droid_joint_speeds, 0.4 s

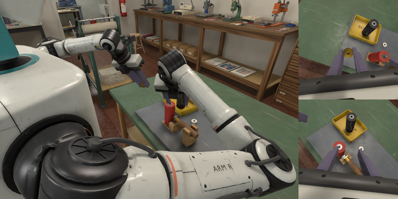R joints 65 32 -59 116 -130 91 46, 523 -68 161, 52 23 -82, 40 -91 0, 62. L joints 83 40 -76 113 -117 84 80, 537 125 171, 49 -12 -86, 13 -97 20, 29. Torso joints 338. Base. Camera 15 -374 550, 62 56 -54, 65 -76 -4

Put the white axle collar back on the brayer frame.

[-0.12, 0.19, 0.05, -0.45, 0.07, -0.42, -0.51, 0.51, 0.00, 0.00, 0.00, 0.00, 0.00, 0.00, 0.00, 1.00, 0.000, 0.000, 0.000, 0.000]
